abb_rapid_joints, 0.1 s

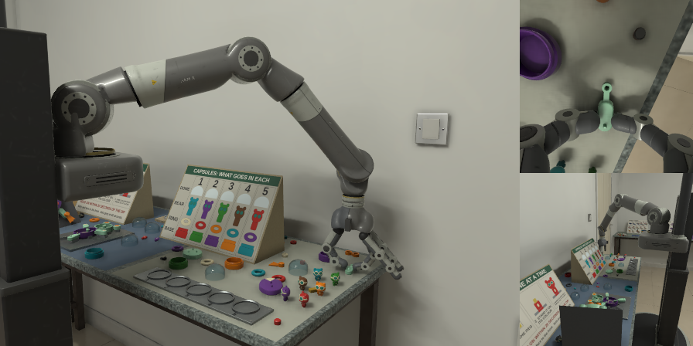R joints 34 67 -1 71 -11 49 23, 608 -374 13, 0 0 -100, 32 -95 0, 12, tips 0 -20 159, 30 124 157, 0 16 161, -30 124 157. Torso joints 854. Base. Camera -376 -929 441, 73 67 -15, 67 -74 1
MoveAbsJ [33.7,66.9,-1.1,71.1,-11.4,49.0,23.0], vmax, fine, tool0;
g_MoveTo 12.2;
Set_thumb [0.0,-19.7,159.0];
Set_index [30.3,124.3,157.3];
Set_middle [0.0,15.7,161.0];
Set_ring [-30.3,124.4,157.2];
Set_torso [854.4];
Set_base [0.0,0.0,0.0];

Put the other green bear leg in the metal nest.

g_MoveTo 10.7;
Set_thumb [0.0,-20.0,157.5];
Set_index [30.3,120.6,160.1];
Set_middle [0.0,14.3,159.6];
Set_ring [-30.3,119.6,161.0];
